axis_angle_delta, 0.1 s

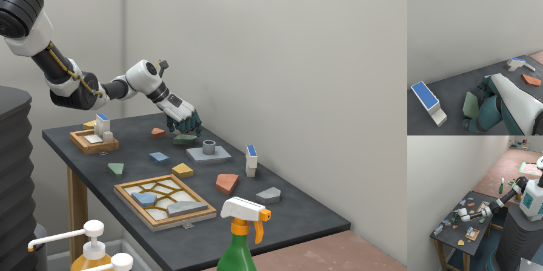R 622 -340 38, 34 -1 -94, -4 -100 0, 48, tips 15 4 124, 15 90 126, 6 44 74, -10 40 66, -22 39 60. Camera -1172 -1013 764, 88 30 -36, 34 -94 4

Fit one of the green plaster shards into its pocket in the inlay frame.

position: 0.0 0.0 -1.4; rotation: -0.05 -0.30 0.95 0.1; gripper: 4.7; thumb: 0.0 0.0 0.0; index: 0.0 0.0 0.0; middle: 0.0 0.0 0.0; little: 0.0 0.0 0.0
